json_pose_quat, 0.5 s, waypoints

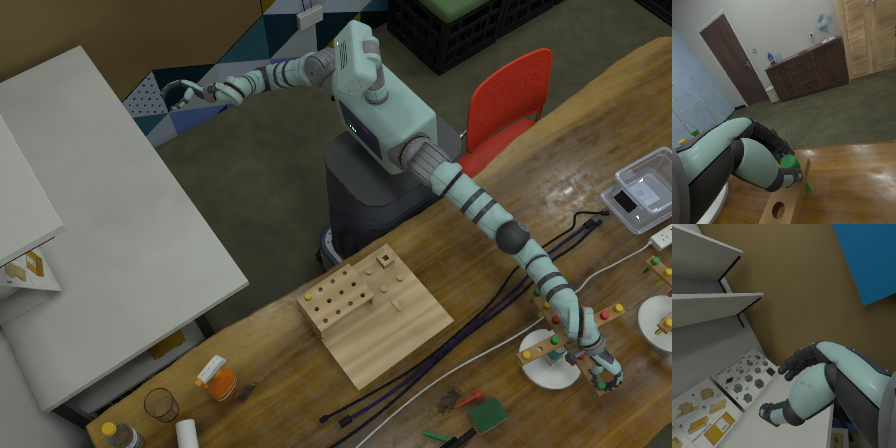R 525 -427 350, 97 -4 -23, 0 -99 15, 42, tips 13 12 104, 18 67 105, 3 67 105. L 76 950 197, 25 28 -92, 53 -84 -11, 14, tips 13 -26 105, 18 -52 105, 3 -52 105. Base. Camera 849 931 1809, -28 -41 -87, -80 60 -3
{"right": {"position": [0.525, -0.427, 0.350], "rotation": [0.062, 0.782, 0.046, 0.618], "gripper": 0.042, "thumb": [0.013, 0.012, 0.104], "index": [0.018, 0.067, 0.105], "middle": [0.003, 0.067, 0.105]}, "left": {"position": [0.076, 0.950, 0.197], "rotation": [0.106, -0.946, -0.260, -0.164], "gripper": 0.014, "thumb": [0.013, -0.026, 0.105], "index": [0.018, -0.052, 0.105], "middle": [0.003, -0.052, 0.105]}, "base": [0.000, 0.000, 0.000]}

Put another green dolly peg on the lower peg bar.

{"right": {"index": [0.017, 0.066, 0.105]}, "left": {"position": [0.076, 0.949, 0.197], "gripper": 0.021, "thumb": [0.013, -0.022, 0.105], "index": [0.018, -0.055, 0.106], "middle": [0.003, -0.057, 0.105]}}
